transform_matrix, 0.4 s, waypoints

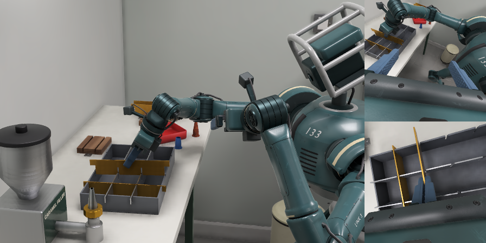R 593 -142 84, 51 -15 -85, -28 -96 0, 2. L 350 146 294, 1 -90 -45, -100 1 -5, 110. Base. Camera 674 1238 713, -16 -93 -34, -99 17 1
right matrix: 0.814 -0.282 0.508 0.593 -0.242 -0.959 -0.145 -0.142 0.528 -0.005 -0.849 0.084; gripper: 0.002
left matrix: -0.047 -0.999 0.011 0.350 -0.445 0.011 -0.895 0.146 0.894 -0.046 -0.445 0.294; gripper: 0.110
base: 0.000 0.000 0.000

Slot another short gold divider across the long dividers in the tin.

right matrix: 0.814 -0.282 0.509 0.594 -0.242 -0.959 -0.145 -0.142 0.529 -0.005 -0.849 0.075; gripper: 0.000
left matrix: -0.047 -0.999 0.011 0.349 -0.445 0.011 -0.895 0.146 0.894 -0.047 -0.445 0.294
